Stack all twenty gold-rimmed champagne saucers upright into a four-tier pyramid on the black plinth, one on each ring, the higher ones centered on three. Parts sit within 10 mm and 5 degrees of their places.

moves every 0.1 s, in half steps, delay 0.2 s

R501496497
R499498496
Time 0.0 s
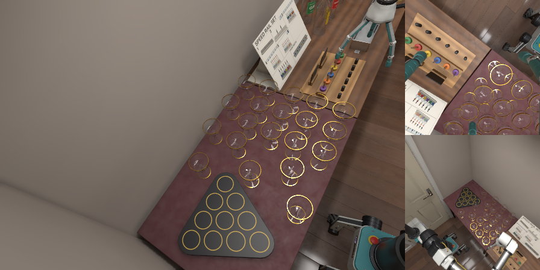C556 R618688441500600500454500411175t500404700i583548700m417548700e702629414

R496500493
R490504485498502501500
R482508476497502502500
R474512467495502503500e489512505
R465514458495502503500e484514505
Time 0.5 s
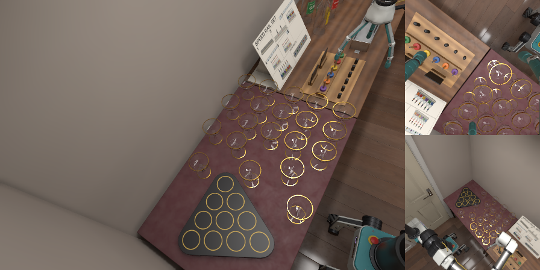C556 R616689439500600499453499412175t500404700i583548700m417548700e701631414

R455514450493502504500e478518507
R448516439493502504500e468522509
R440514431492502503500e462522511
R436512425492502503500e457518511
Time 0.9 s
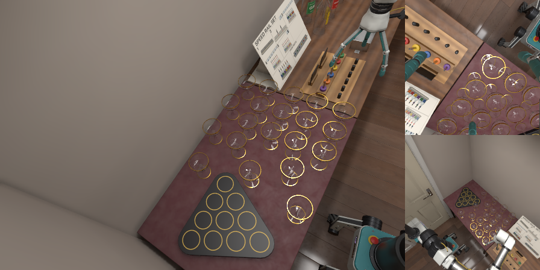C556 R609692431497600495452494412175t500404700i583548700m417548700e696634415

R432506418e448516512
R431502414495500503500e446510512
R432498411497498502500e443506511
R435494411e440498511
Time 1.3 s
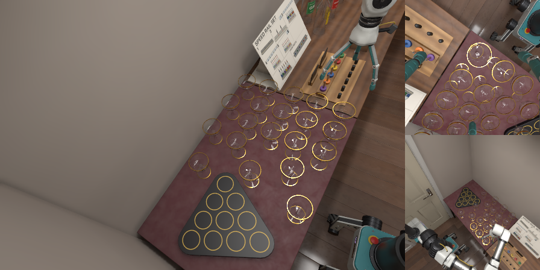C556 R597694418496600492451491413175t500404700i583548700m417548700e687638417

R440490413500498500500e437490510
R447484415502498499500e439480509
R454482423503496498500e441472508
R463482429505496497500e447466506
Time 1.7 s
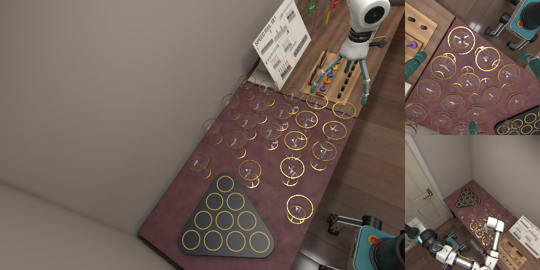C556 R586693403496600491452491413175t500404700i583548700m417548700e675637419

R469482439508498497500e452470503
R478482448508500497500e461468502
R483484456508500497500e464470500
R489488464508500497500e471472500
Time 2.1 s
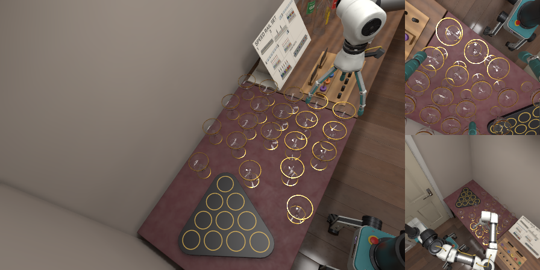C556 R580690392499600495453495412175t500404700i583548700m417548700e665631420

R491488472506500498500e484478501
R496490479504500499500e490482499
hold
hold
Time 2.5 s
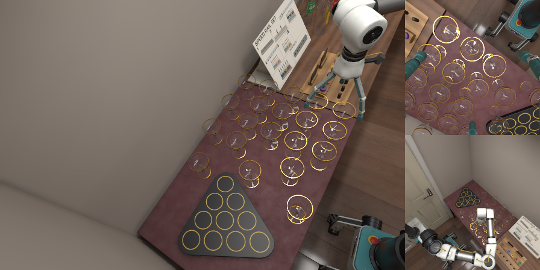C556 R578689388500600499453499411175t500404700i583548700m417548700e660627420

hold
hold
hold
hold
hold
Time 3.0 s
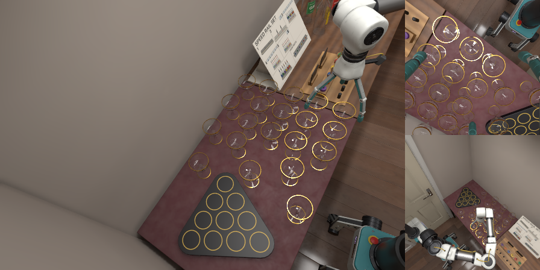C556 R578689387500600500454500411175t500404700i583548700m417548700e660626420

hold
R501496494
hold
hold
R501496494
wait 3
B502504501
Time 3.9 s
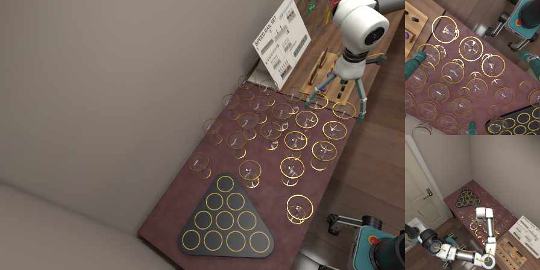C556 R578688387500600500454500411175t500404700i583548700m417548700e660626420

B507514503
B513527505
B518539508
B523549510
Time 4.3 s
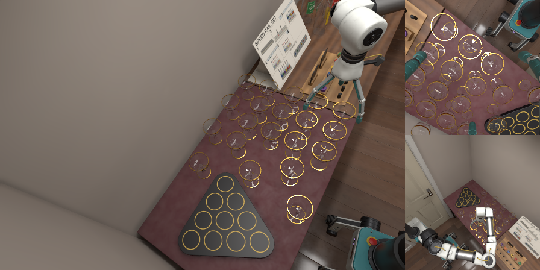C556 R574689384499600499454499411175t500404700i583548700m417548700e653626417

B525553511
B525553511
B523548511
B520540509
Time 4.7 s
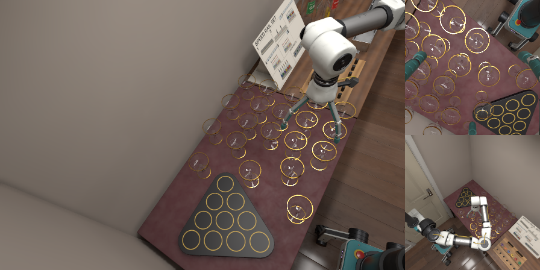C556 R549688364500600500457500410175t500404700i583548700m417548700e628626401

B515529507
B509517504
hold
hold
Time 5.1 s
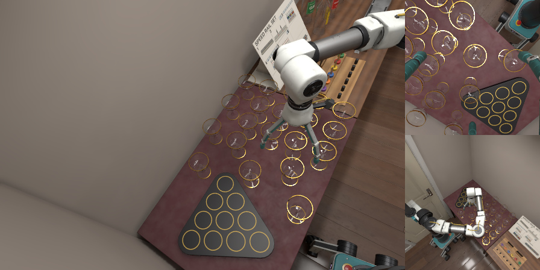C556 R535688353500600500459500409175t500404700i583548700m417548700e616626393

hold
hold
hold
hold
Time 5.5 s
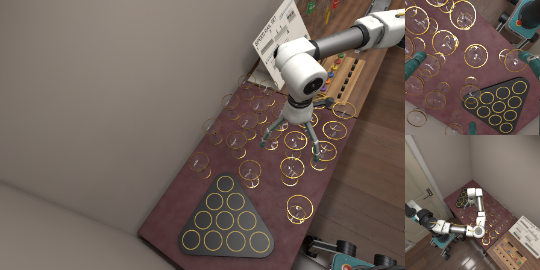C556 R536689355500600499459499409175t500404700i583548700m417548700e616626393

hold
hold
hold
hold
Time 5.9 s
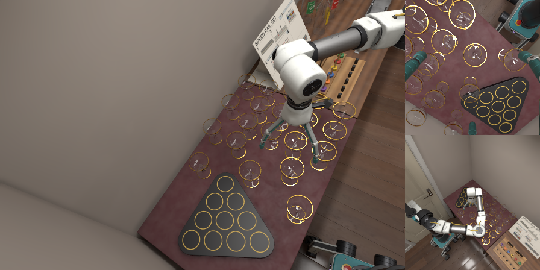C556 R535688353500600500459500409175t500404700i583548700m417548700e614626392

R503508498t500502500i499499500m501499500
R504520495t500507500i494497500m506497500
R507544496t500512500i490494500m510494500
R508566495t500511500i490495500m510495500
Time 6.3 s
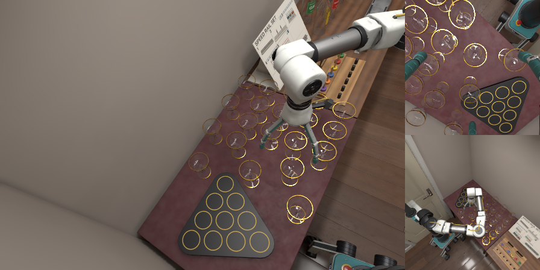C556 R535690354500600500459500409173t500407700i581546700m419546700e615626392

R513592494t500511500i491495500m509495500
R514612493500502500500t500511500i491495500m509495500
R516624492t500511500i491494500m509494500
R516626492t500511500i491494500m509494500
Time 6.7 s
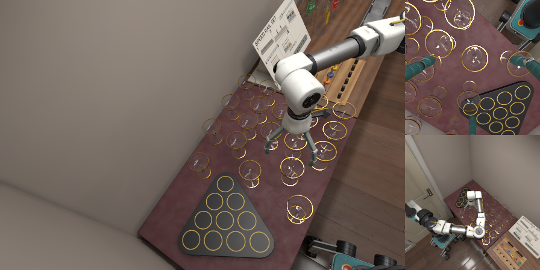C556 R537704353500600500459500409141t500424700i567539700m433539700e617631392

R514612493501502502500t500511500i491494500m509494500e508530497
R514594493t500511500i490495500m510495500
R510568493t500511500i490495500m510495500
R508546495t500504500i492495500m508495500
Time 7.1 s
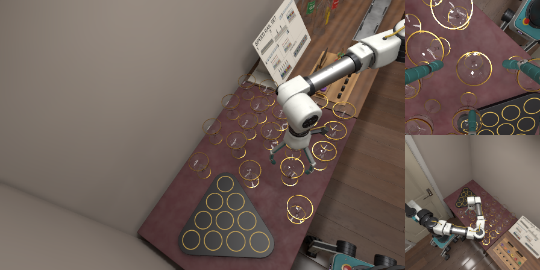C556 R540725352500600500458500409112t500439700i555531700m445531700e617637392

R505524497t500504500i496498500m504498500
Rt500505500i495497500m505497500
Rt500519498i479488497m521488497
Rt500505499i494496499m506496499
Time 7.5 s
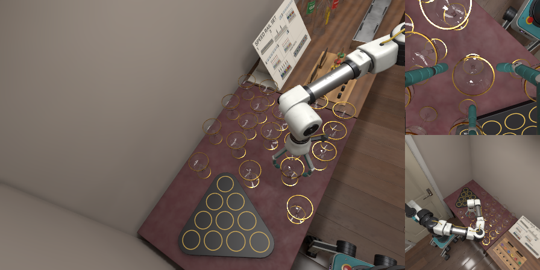C556 R540732352500600500458500409094t500447700i547527700m453527700e618639392

Rt500494500i506504500m494504500
Rt500489501
hold
hold
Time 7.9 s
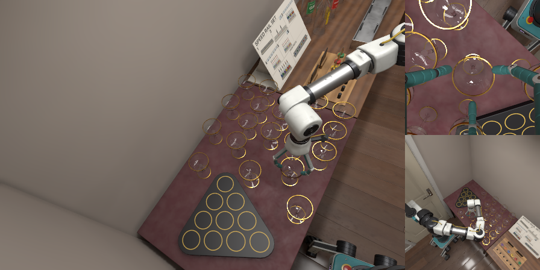C556 R540732352500600500458500409090t500448699i544526699m456526699e618639392

R499498496
hold
hold
hold
R501510497t500498500i503501500m497501500
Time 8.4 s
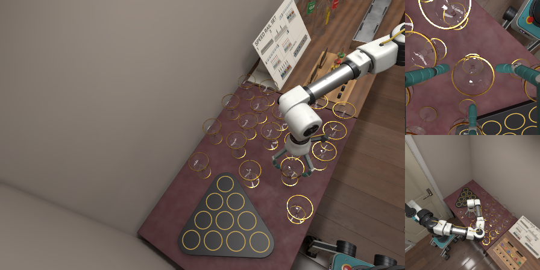C556 R540732352500600500458500409093t500447700i545527699m454527699e617640392

R499524496t500497500
R499534496
R501534497
R501526497
R502518496
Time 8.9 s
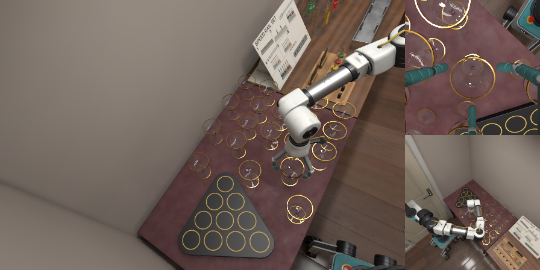C556 R540736352500600500458500409098t500444700i548528699m452528699e616642391

R501508497500500500500
hold
hold
hold
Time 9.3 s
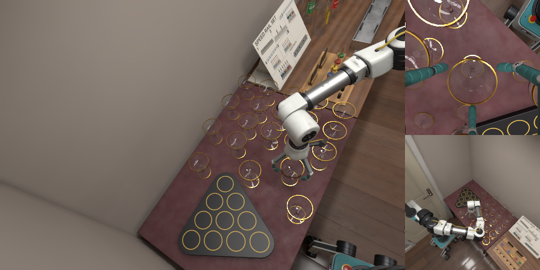C556 R540739352500600500458500409098t500444700i548528699m452528699e616643391

Rt500506500i495497500m505497500
Rt500511500i490494500m510494500
Rt500512500i490494500m510494500
Rt500504500i494497500m506497500
Rt500509499i487493499m513493499
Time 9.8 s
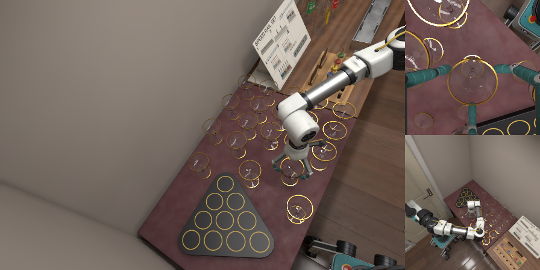C556 R540739352500600500458500409082t500453700i542524699m459524699e616643391

R501498497t500516497i479488496m521488496
R501496497t500517497i478487496m522488496
R501490497
R499480496t500515498m521487496
R498468494i478487496
R491460487
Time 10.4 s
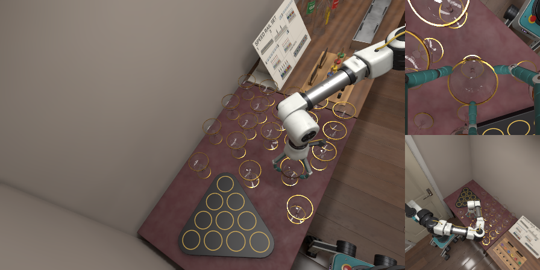C556 R540739352500600500458500409079t500454699i540524699m460524699e616642391

R479456475
R461458459
R444466441
R427474426e407504479
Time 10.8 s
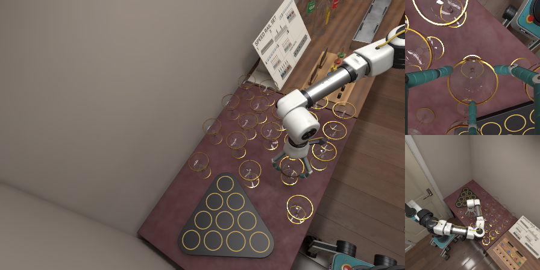C556 R538733349500600500458500409079t500454699i540524699m460523699e613641391

R416484412e389506470
R407490406
R405492402
R405492400
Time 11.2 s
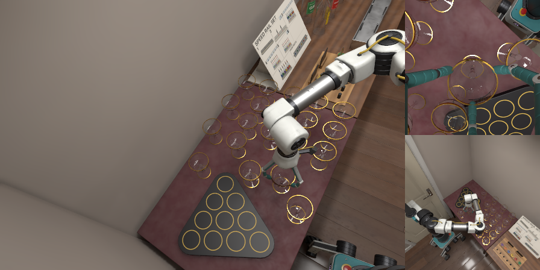C556 R527729339500600500458500409079t500454699i540524699m460523699e599642388

R405492400
R405494400
R404494401
R403492403
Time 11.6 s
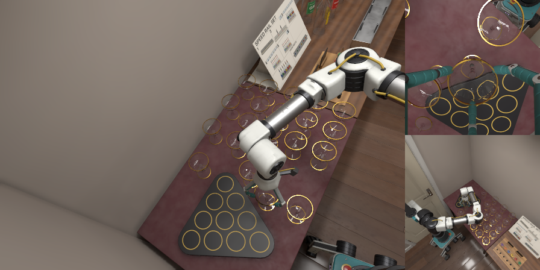C556 R508728320501600500458500409079t500454699i540524699m460523699e573645374

R401492407
R396494418e413496409
R391494428
R386494443
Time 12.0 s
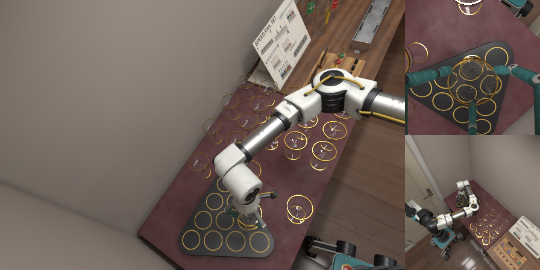C556 R492728305501600500458500409079t500454699i540524699m460523699e559646363

R382496455
R388498468
R403498476
R424496483
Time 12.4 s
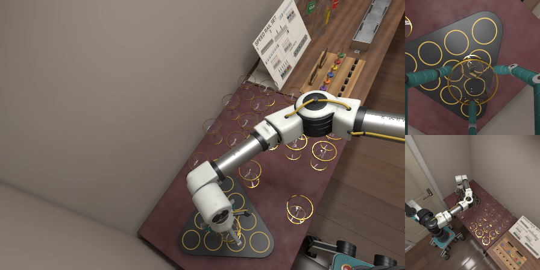C556 R470727294501600500458500409079t500454699i540524699m460523699e542645340

R447496489
R468496495
R486496497
R496496498501502502500
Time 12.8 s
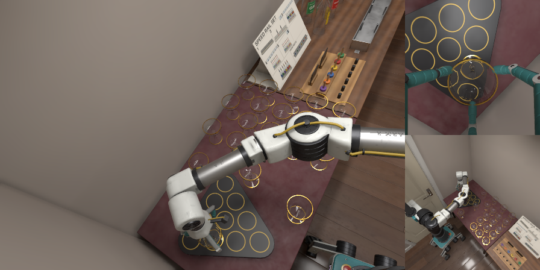C556 R457727291501600500458500409079t500454699i540524699m460523699e537644328

hold
hold
hold
R502506499
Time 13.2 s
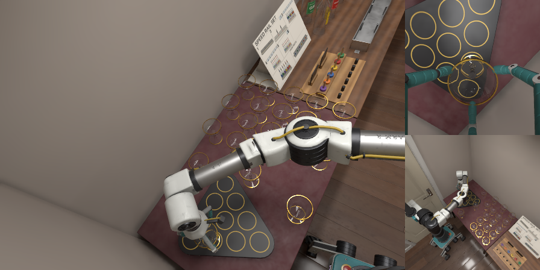C556 R455727291500600500457500410079t500454699i540524699m460523699e537644327

R504516499
R504526499
R503528498
R503524498
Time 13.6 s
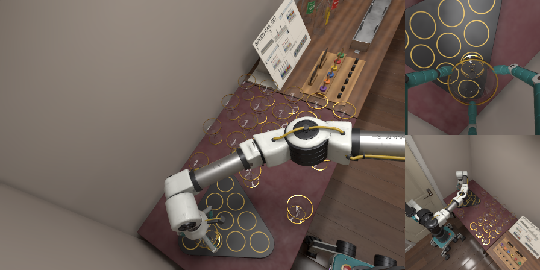C556 R455729291500600500457500410079t500454699i540524699m460523699e537645327

R503518498m522488496
R502510499
R502506499
hold
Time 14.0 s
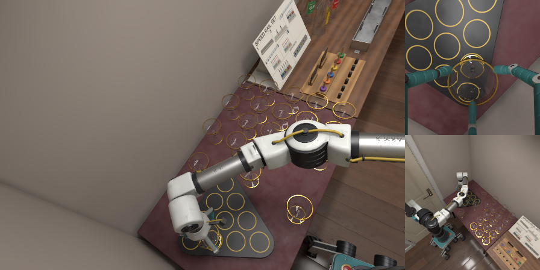C556 R456734291500600500457500410079t500454699i540524699m460523699e537647326

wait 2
Rt500511499i483490497m516491497
Rt500504500i494497500m506497500
Rt500499500i501500500m499500500
Rt500499500i501501500m499501500
Rt500498500i501501500m499501500
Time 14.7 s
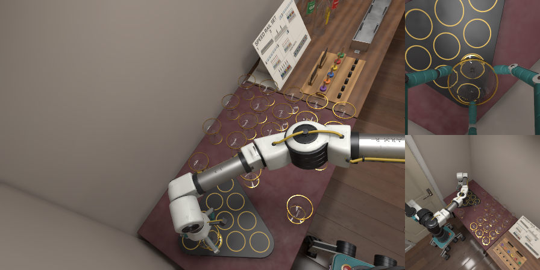C556 R456735292500600500457500410082t500453699i541524700m459524700e537648326

Rt500498500i502501500m498501500
Rt500495500i504502500m496502500
hold
hold
hold
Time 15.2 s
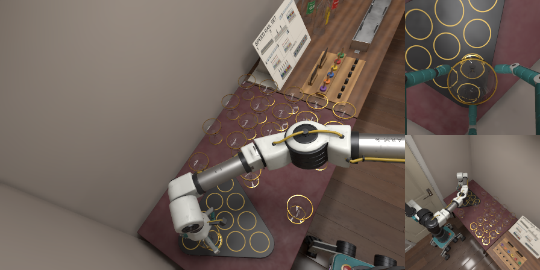C556 R456735292500600500457500410090t500448699i545526699m456526699e537648326

Rm499500500
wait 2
R501492497
R502486496
R505474497
R510466501500498500500
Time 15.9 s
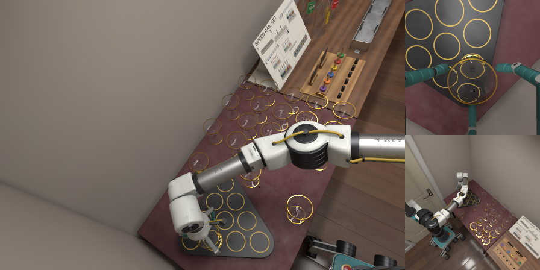C556 R456734291500600500457500410093t500447699i546527699m454526699e537647326

R527458504500496500500
R544458509500492500500
R573466517500488500500
R594474522500486500500
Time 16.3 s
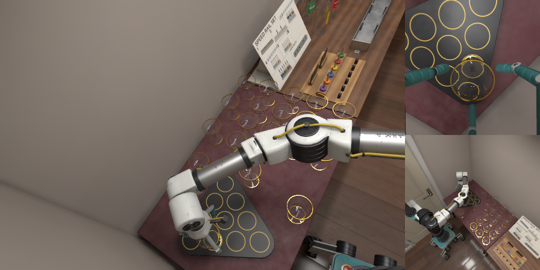C556 R459728292500600500459500409093t500447699i546527699m454526699e539644333

R616484527499482498500
R628492531499480498500
R636498532501480497500
R639502533501478497500
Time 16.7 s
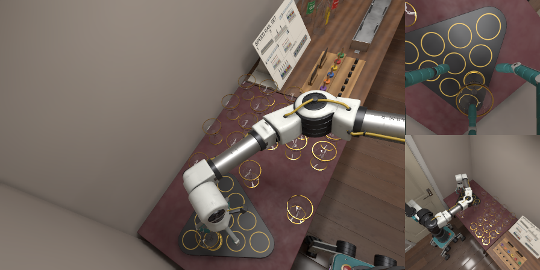C556 R477725297499600500468500405093t500447699i546527699m454526699e549644351

R638506531501478497500
R638510531501478497500
R637514530499478498500
R635516531499478498500
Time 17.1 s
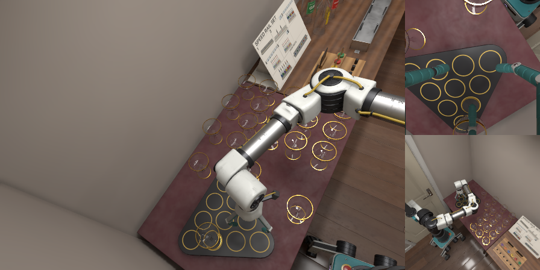C556 R501726303499600500481500402093t500447699i546527699m454526699e563644367

R632518530501480497500
R628518531501480497500
R613516526501482497500
R595514521501484497500e573496538
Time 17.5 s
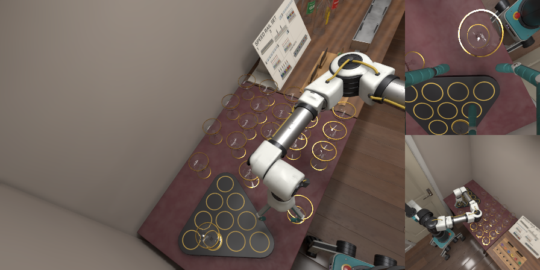C556 R525729309499600500494500400093t500447699i546527699m454526699e579645379

R569508514501490497500e554492527
R546504508501492497500
R524502503500496500500
hold
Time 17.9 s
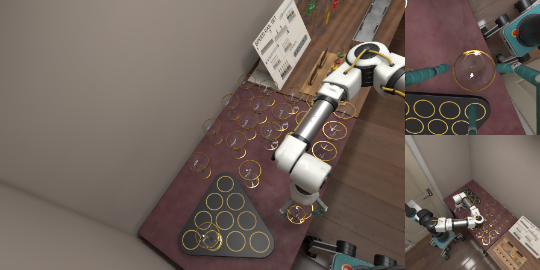C556 R539731313500600500501500400093t500447699i546527699m454526699e590644384

hold
hold
R501510497t500497500i502501500m498501500
R501524497
R501536497i502501500m498501500
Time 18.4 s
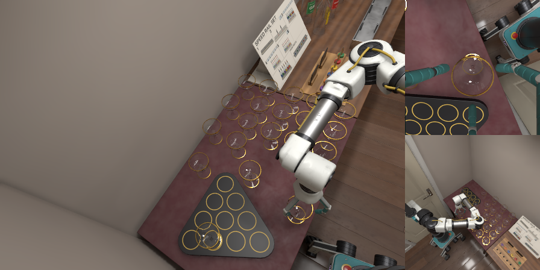C556 R540731313500600500502500400093t500447699i546527699m454527699e591645384

R501536497
R501528497
R501518497
hold
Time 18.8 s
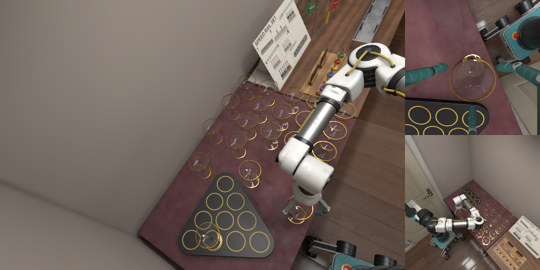C556 R540738313500600500502500400098t500444699i548528699m452528699e591648383

hold
hold
hold
Rt500506500i495497500m505497500
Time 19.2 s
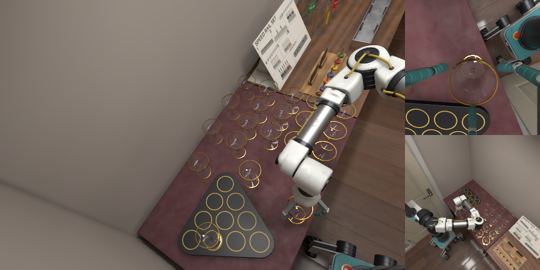C556 R540739313500600500502500400098t500444699i548528699m452528699e591648383

Rt500512500i490494500m510494500
Rt500512500i490494500m510494500
Rt500505500
Rt500509499i487493498m513493498
Rt500516497i479488496m521488496
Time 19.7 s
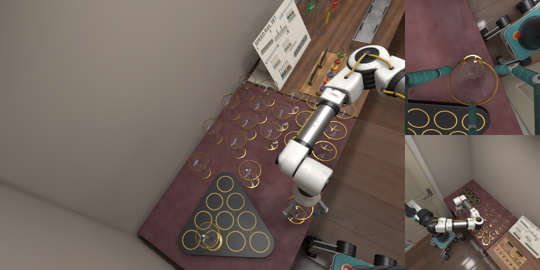C556 R540739313500600500502500400080t500454699i540523699m459523699e591648383

R501496497t500517497i478488496m522487496
R501490497t500516498
R499480496i479487496
R498468497m522487496
R486460497502502499500
R472456497502504499500
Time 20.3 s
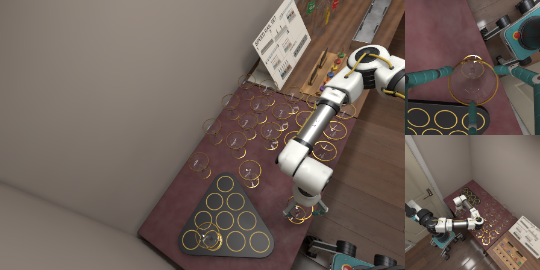C556 R540738313500600500502500400079t500455699i540524699m460524699e591647383

R446460495500506500500
R425466495500508500500e455482482
R401474496500510500500
R383482493500512500500
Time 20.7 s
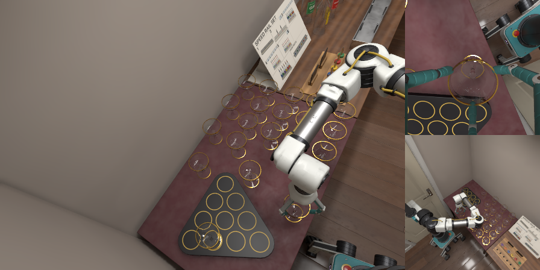C556 R533731313500600500500500400079t500455699i540524699m460524699e585645382

R371490494500512500500
R366492493501514502500
R364492494501514502500
R366492493501514502500
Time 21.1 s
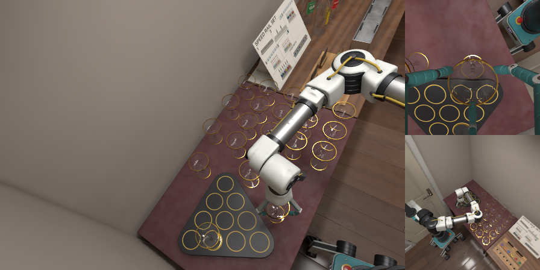C556 R513729312501600500493500400079t500455699i540524699m460524699e572644374

R369492493501514502500
R371492494499514503500
R384492495499512503500
R401494496499510503500
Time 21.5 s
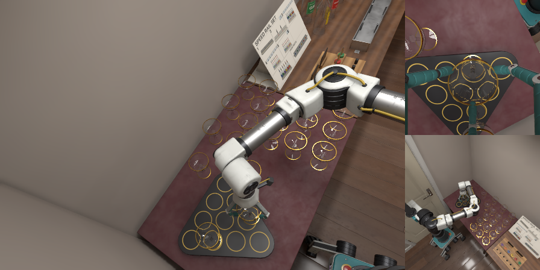C556 R492728312501600500485500401079t500455699i540524699m460524699e561645365

R423496496502508503500
R447496496502506503500
R469496496
hold
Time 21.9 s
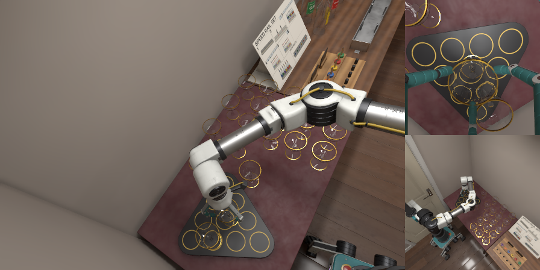C556 R472727311501600500478500402079t500455699i540524699m460524699e549644352

R496496498
hold
hold
hold
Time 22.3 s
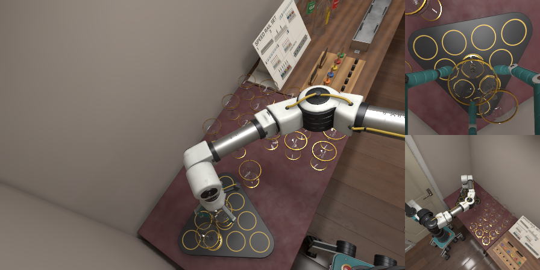C556 R469727311500600500477500403079t500455699i540524699m460524699e549644350

R501506497
R501518497
R501528497
R501528497
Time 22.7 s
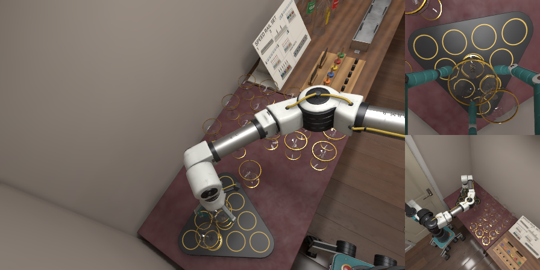C556 R469729311500600500477500403079t500455699i540524699m460524699e549645350

R499524496
R499518496
R501512497
hold
